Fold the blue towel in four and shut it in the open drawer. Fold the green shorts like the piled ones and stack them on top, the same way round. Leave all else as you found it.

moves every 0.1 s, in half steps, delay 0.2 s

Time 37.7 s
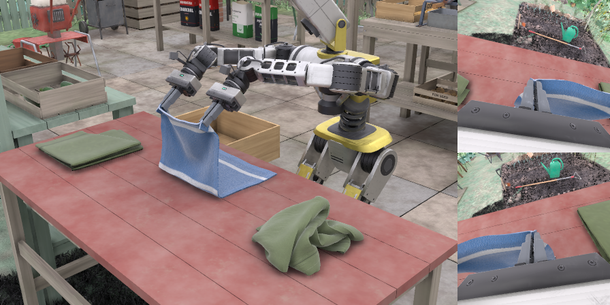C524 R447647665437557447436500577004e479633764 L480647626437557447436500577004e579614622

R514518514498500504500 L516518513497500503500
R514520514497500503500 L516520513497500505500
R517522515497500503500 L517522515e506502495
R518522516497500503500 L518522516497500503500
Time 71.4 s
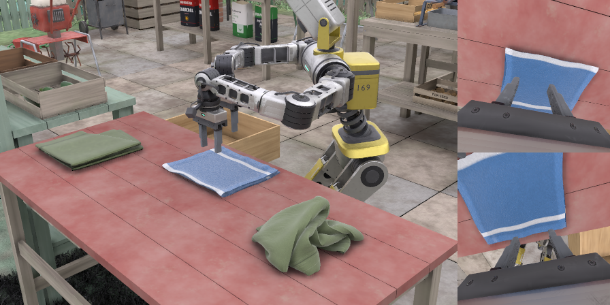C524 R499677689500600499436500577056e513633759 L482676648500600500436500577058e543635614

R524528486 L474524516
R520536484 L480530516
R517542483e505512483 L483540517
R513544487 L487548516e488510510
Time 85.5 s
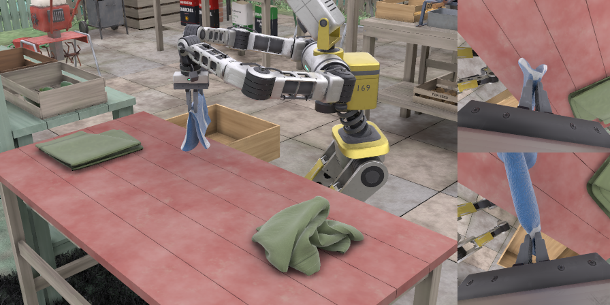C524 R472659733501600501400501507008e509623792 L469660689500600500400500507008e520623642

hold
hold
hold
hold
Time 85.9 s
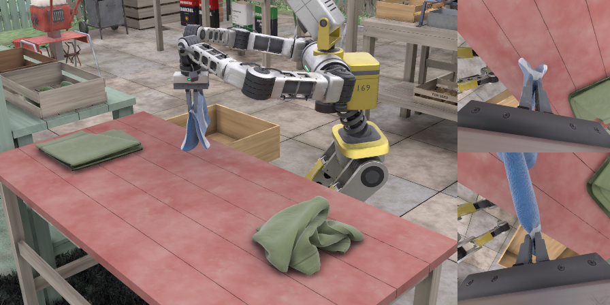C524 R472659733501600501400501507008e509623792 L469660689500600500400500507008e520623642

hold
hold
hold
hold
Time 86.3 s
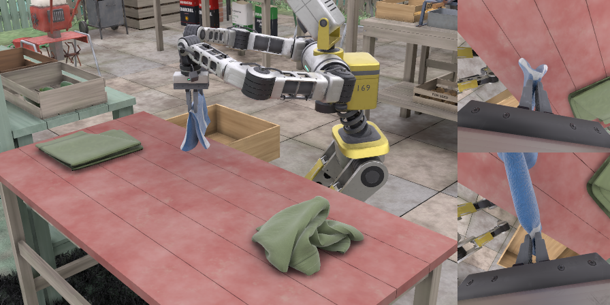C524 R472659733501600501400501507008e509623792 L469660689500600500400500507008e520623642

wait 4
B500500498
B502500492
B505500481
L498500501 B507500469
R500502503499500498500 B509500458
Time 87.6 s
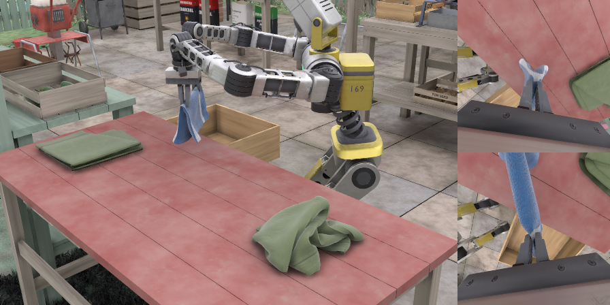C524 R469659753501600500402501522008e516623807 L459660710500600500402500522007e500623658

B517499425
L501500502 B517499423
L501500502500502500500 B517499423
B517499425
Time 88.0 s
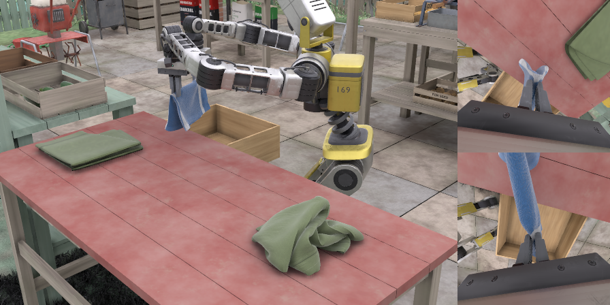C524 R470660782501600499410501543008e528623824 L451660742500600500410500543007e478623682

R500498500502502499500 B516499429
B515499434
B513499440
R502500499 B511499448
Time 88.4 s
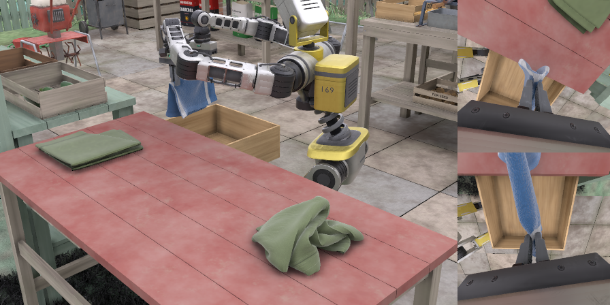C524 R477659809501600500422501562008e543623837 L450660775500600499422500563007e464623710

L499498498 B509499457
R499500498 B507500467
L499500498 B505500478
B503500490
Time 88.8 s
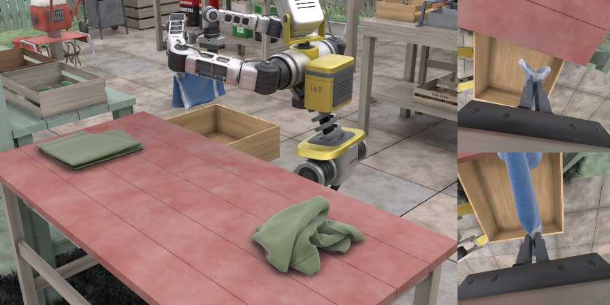C524 R486659827501600499432501573008e554623844 L454660797500600499432500574007e458623729

R499500498 L499500496
hold
hold
L501500502
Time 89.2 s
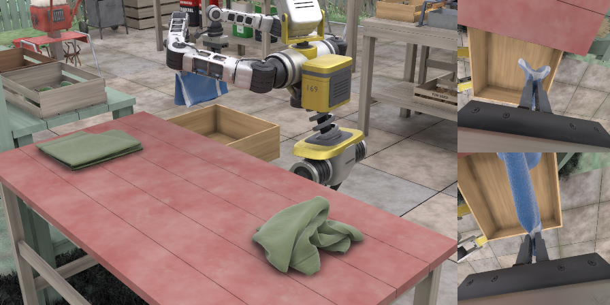C524 R487660830501600499434501575008e555623844 L454660800500600500434500575007e457623731

hold
hold
hold
hold
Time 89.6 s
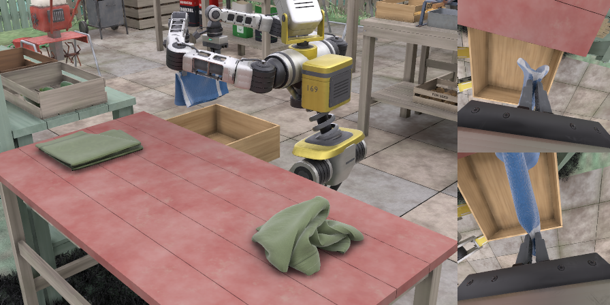C524 R487660829501600499434501575008e555623844 L454660800500600500434500575007e457623731

hold
hold
hold
hold
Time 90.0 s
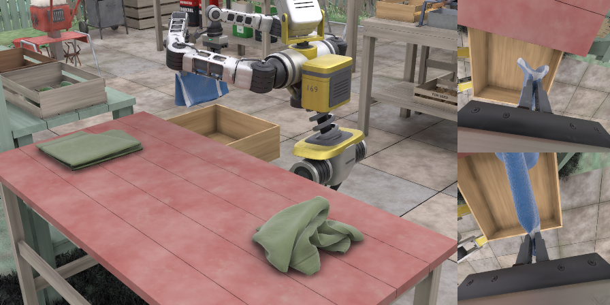C524 R487660830501600499434501575008e555623844 L454660800500600500434500575007e457623731

hold
hold
hold
hold
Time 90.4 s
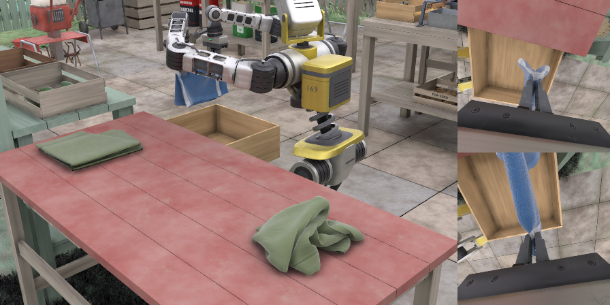C524 R487660830501600499434501575008e555623844 L454660800500600500434500575007e457623731

hold
hold
hold
hold
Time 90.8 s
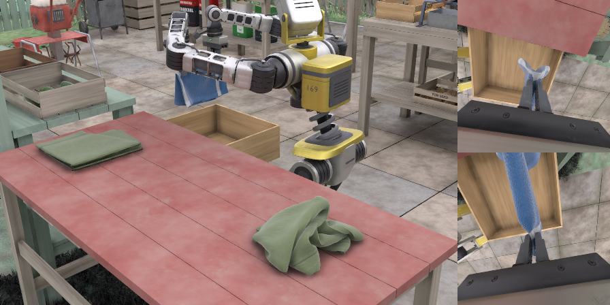C524 R487660830501600499434501575008e555623844 L454660800500600500434500575007e457623731

hold
hold
hold
hold
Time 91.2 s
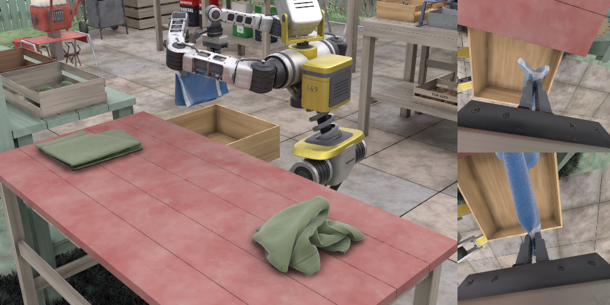C524 R487660830501600499434501575008e555623844 L454660800500600500434500575007e457623731

hold
hold
hold
R499514498505502503500 L499514498505502503500
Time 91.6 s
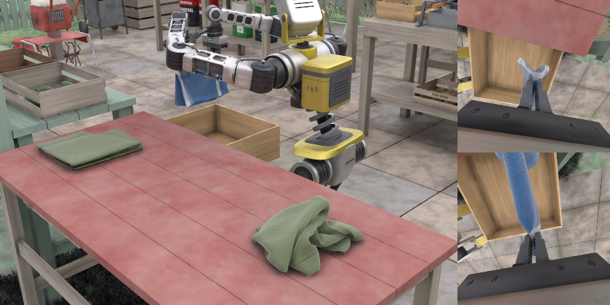C524 R487660830501600499434501575008e555623844 L454660800500600500434500575007e457623731

R496530498509502508500 L496530498509502508500
R495540497512502511500 L496540498510502510500
R496542498513500513500 L494542499513500510500
R496544498513500513500 L493544498516500513500
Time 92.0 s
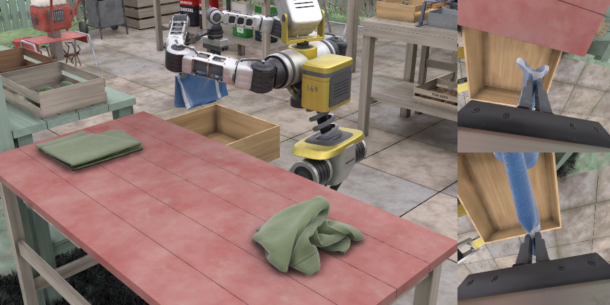C524 R487664829497600504435495575008e556626846 L454664800496600504435494576007e455626727

R495548497514502514500 L493546498516500513500
R494550499517502515500 L493550498516502513500
R494552499517500515500 L493552498517502515500
R493552498516500513500 L494552499516500513500
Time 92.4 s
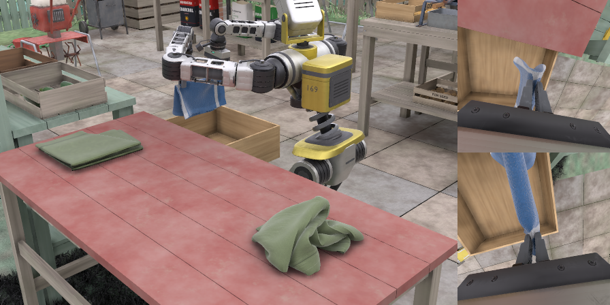C524 R486674829487598515436481574008e559631849 L452674800487598515436480574007e453632720

R495552497514500514500e504516505 L494552499513500513500e497520471
R496552498513500513500 L494552499512500511500
R497550500512500511500 L496550498513500510500
R496550498510500510500 L497550497512500508500
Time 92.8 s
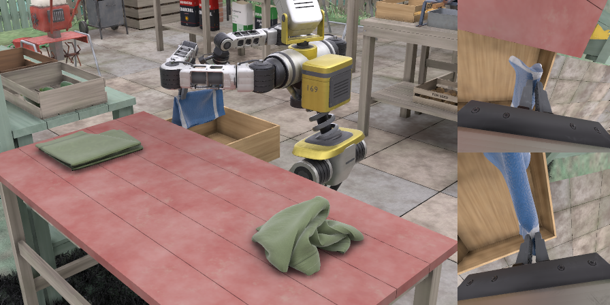C524 R484686828478594525439466571008e560635850 L451686799478594525439467571007e452637714

R496548498512500508500 L496546498510500510500
R496546498511500507500 L496544498510500510500
R497542500509500508500 L496542498509500508500
R497538500509500508500 L496538498509500508500
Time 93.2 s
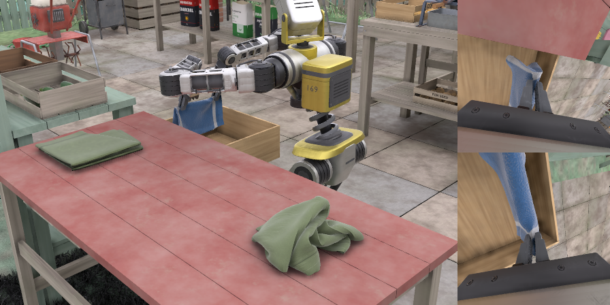C524 R484697828472590533441457568008e559641849 L450697799472590533441457568007e452643710

R497532500508500507500 L499532498508500507500e501510492
R499518498 L499518498e500502497
hold
L500500500501500502500
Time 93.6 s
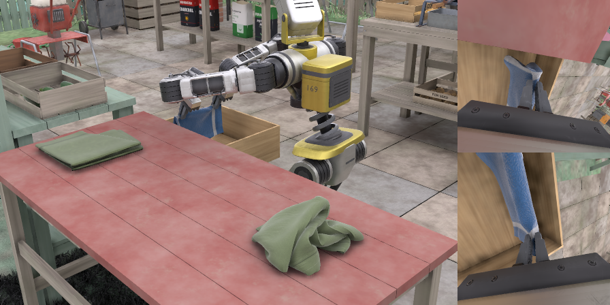C524 R483705828467587538443450565008e559644848 L450705799468587538443450566007e452646708

R500500500
hold
hold
hold
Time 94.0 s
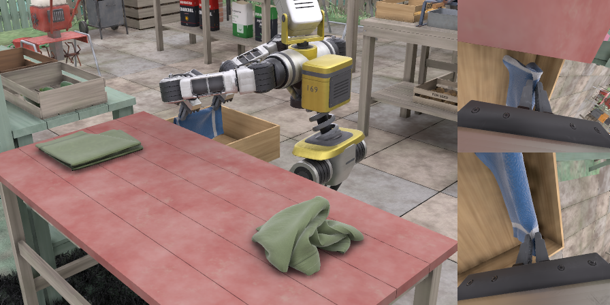C524 R483705828467587538443450565008e559644848 L450705799467587538443450565007e452646708

hold
hold
hold
hold
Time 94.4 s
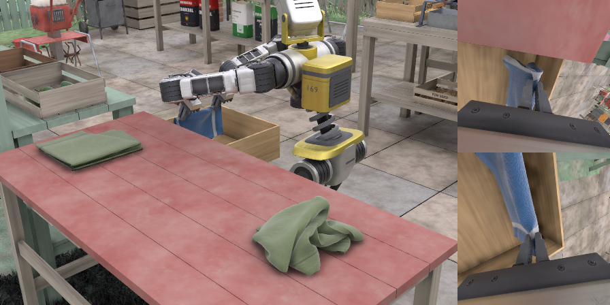C524 R483705828467587538443450566008e559644848 L450705799467587538443450565007e452646708

hold
R500502500501500502500 L500500500
R503510497 L502510496501500502500
R506520495503500503500 L505520493
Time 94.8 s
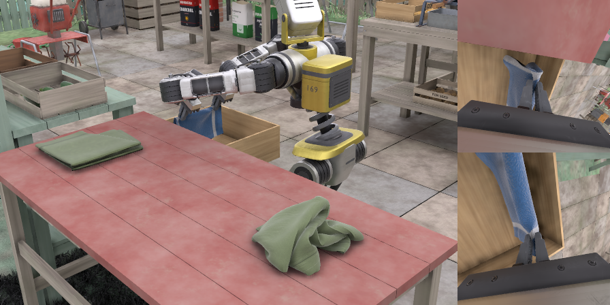C524 R483705828467587538443450565008e559645848 L450705799467587538443450565007e452646708

R508528491 L508528491503500503500
R510530490504502502500 L510530490
R510530487504500502500 L511530486504500502500
R514530486503500503500e500512497 L513528484504500502500
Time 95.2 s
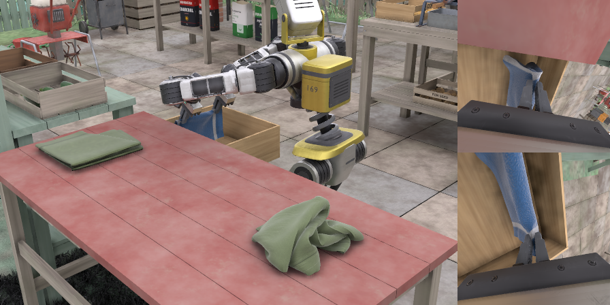C524 R484710826466586538444449565008e558648848 L451710797466586539444449565007e453649707

R516530485503500503500e500512497 L515530483
R516530482e498518494 L516530482501500502500
R516528479e498518494 L518528478e506522485
R519526479e498516494 L518526478e508530481
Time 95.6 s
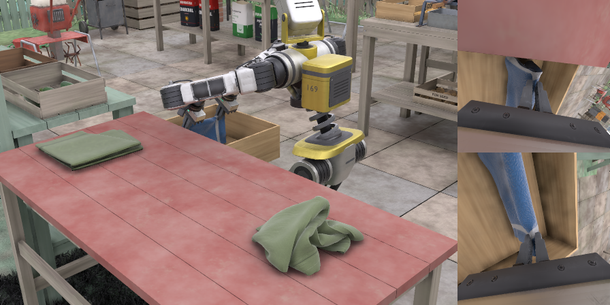C524 R487716823465585540444447564008e558651847 L454716794466585540444447564007e453652704

R521526478 L521524478e511534478
R521524478 L521524478e512534477
R521520478 L521520478e512530477
R520518476 L518518478e514530476
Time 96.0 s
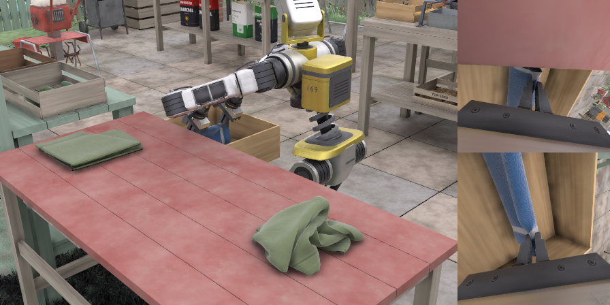C524 R492722818465585540445447564008e558655846 L458722789465585540444447564007e455659700

R518516478 L518516478e515528477
R516514482 L516514482e513524482
R510508490 L510508490e508516488
hold
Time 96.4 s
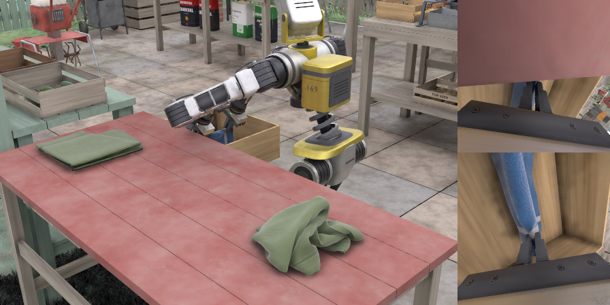C524 R496726813465585540445447564008e558658844 L462726784465585540444447564007e458665695

hold
hold
R500500500 L502500499
R506506495 L506506495
R513512487 L511512488e508514488
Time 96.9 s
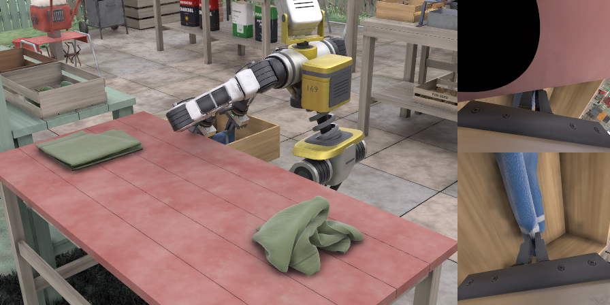C524 R496727812465585540445447564008e558658844 L463727783465585540444447564007e459666694

R515516483 L516516485e515522483
R518518481 L518520481e518524481
R519520479 L518520481e518526478
R518520481 L518520481e520526476
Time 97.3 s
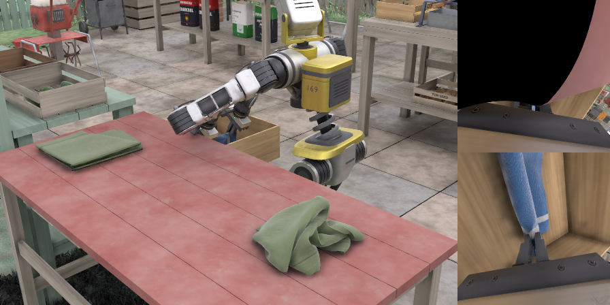C524 R499730809465585540445447564008e557661843 L466729780465585540444447564007e461670691

R518520481502500499500 L518520481e521524478
R518518481 L518520481e521522478
R517518483 L516518482e518518481
R514514486 L513514484e515512483
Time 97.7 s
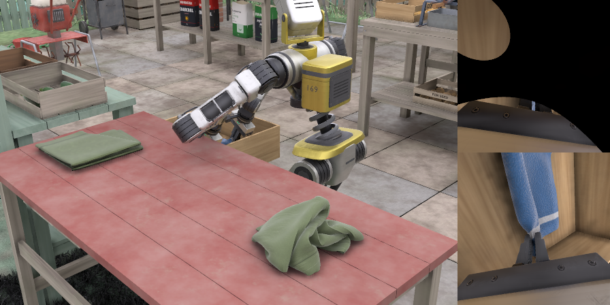C524 R503734804465585540444447564008e557664841 L470734776465585540444447564007e466675686

R507508492 Le508506491
L503502497
hold
hold
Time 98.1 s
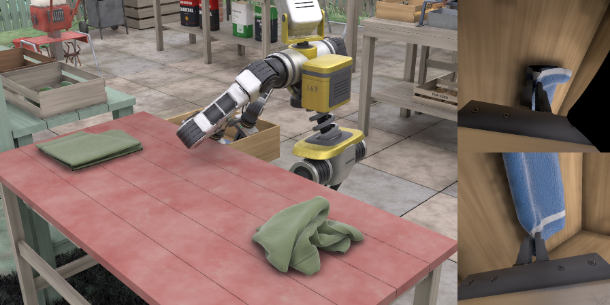C524 R505737802465585540444447564008e557666840 L472736773465585540445447564007e468677684

R502500499501500502510 L502500499502500499510
R503502497500500500522 L502502499502500499522e508508494
R505502496 L502502496500500500500e511512491
R503502495500502500512 L503502495500500500513e509508492
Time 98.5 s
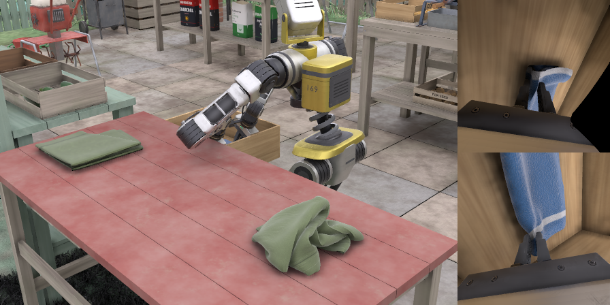C524 R506737802465585540444447564030e557666840 L472737773466585540444447564029e468677683

R503502495 L505502496500500500500e506504495
L503502497
R502500499 L502502499
R502500499
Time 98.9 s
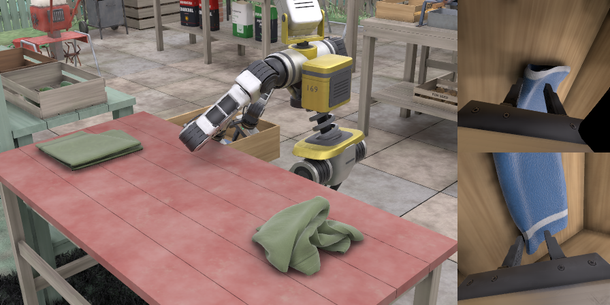C524 R506737801466585540445447564042e556667839 L473737772466585540444447564042e470678682

hold
hold
R505488493 L507488492
R511474486 L511474486
R513466484500498500500 L513466484
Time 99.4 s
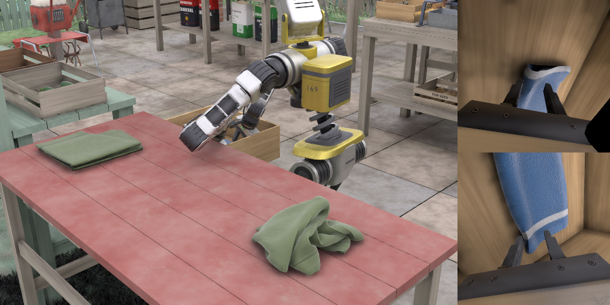C524 R507737800466585541445447564042e556667839 L473737772466585540444447564042e470678682

R511464488 L510464487498500501500
R505460493499500498500 L505460493497500500500
R502456499496500498500 L500458497495500497500
R500454500495500497500 L500454500495500497500
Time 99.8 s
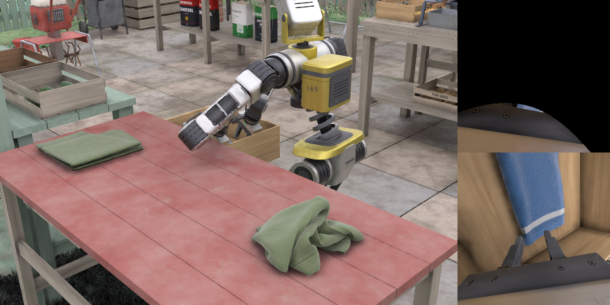C524 R509729797465585540444447564042e556664840 L476729768465585540445447564042e469675680

R500452500495500494500 L500450500496500495500
R500448500495500494500 L498448501495500494500
R500448500493500495500e499468511 L498450501493500495500e481480518
R500450503492500493500 L500450503492500493500
